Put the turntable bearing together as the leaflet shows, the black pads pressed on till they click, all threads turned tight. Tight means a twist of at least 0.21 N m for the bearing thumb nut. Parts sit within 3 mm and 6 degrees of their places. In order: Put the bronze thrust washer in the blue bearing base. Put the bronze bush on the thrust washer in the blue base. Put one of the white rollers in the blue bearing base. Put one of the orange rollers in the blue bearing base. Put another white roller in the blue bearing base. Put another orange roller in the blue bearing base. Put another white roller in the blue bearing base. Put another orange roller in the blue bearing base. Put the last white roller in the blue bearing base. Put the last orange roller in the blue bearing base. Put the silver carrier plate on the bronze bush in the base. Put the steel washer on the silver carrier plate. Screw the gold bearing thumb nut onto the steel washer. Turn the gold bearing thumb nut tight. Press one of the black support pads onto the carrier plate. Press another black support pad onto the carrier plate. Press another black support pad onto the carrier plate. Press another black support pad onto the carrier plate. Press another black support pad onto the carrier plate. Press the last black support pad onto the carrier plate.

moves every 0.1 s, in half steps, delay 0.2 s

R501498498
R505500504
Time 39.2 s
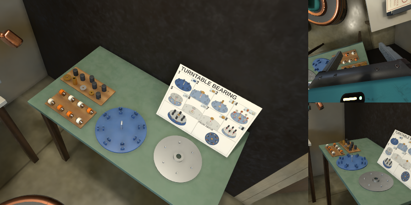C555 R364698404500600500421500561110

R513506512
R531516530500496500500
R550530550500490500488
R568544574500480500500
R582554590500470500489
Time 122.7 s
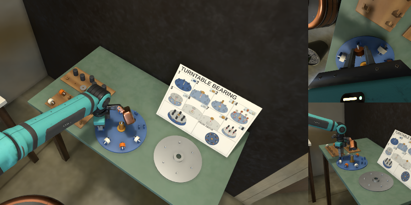C555 R472755386501600500489500599027

hold
hold
hold
hold
hold
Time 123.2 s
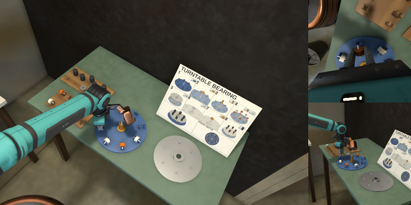C555 R472755386501600500489500599027

hold
hold
hold
R500500500
R500504500
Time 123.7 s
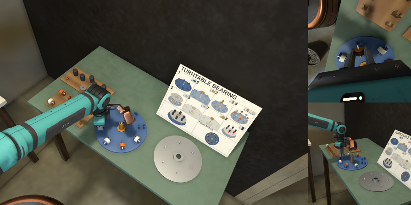C555 R472755386501600500489500599027

R501506498
R499508498
R499510498
R498510499
R500510500
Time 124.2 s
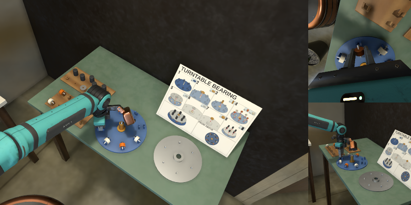C555 R472757386501600500489500599027

R500510500
R501512498
R499512498
R499510498
R499510498
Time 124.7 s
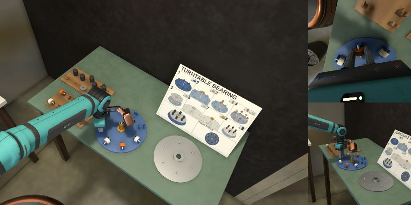C555 R472760387501600500489500599027

hold
R500504500
hold
hold
hold
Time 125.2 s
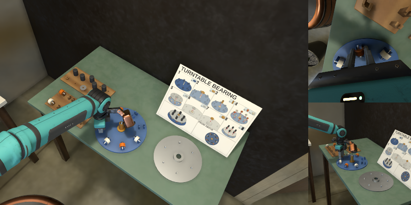C555 R472762386500600500489500599027

R499498498500500500516
hold
hold
hold
hold
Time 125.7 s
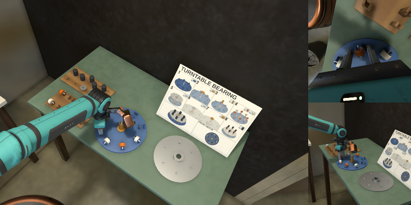C555 R472762386500600500488500599043

hold
R500484500
R500468500
R498436499502498501500
R494412500500494500500
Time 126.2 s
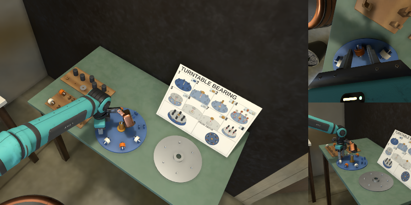C555 R472761387500600500488500599043

R472394511500482500500
R445398526500470500503
R415426542500462500500
R393462553500458500503
R383488558499456502500
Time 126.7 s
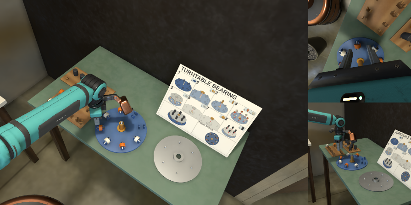C555 R466741390501600500476500597046

R379498559499454502500
R379500559499454502500
R379500559502454501503
R379500559501456502500
R379500559501456502500
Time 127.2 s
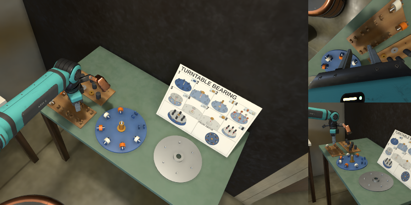C555 R440738403501600500444501583050

R378504561501456502500
R381512559502458501500
R401538548501468502500
R428562533499480502500
R461564518
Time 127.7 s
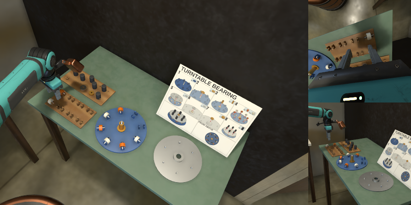C555 R413740417501600500419501559050

R484550506
R498526499
R501510498
hold
hold
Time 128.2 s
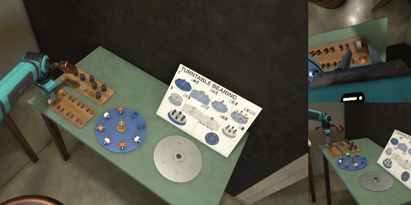C555 R406751420500600500416500554050

hold
hold
hold
R501498496
hold
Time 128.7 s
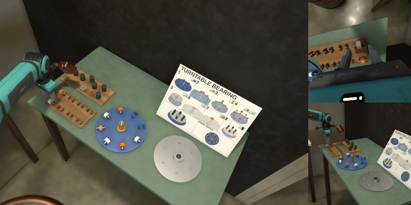C555 R406751421500600500416500554050

hold
hold
hold
hold
hold
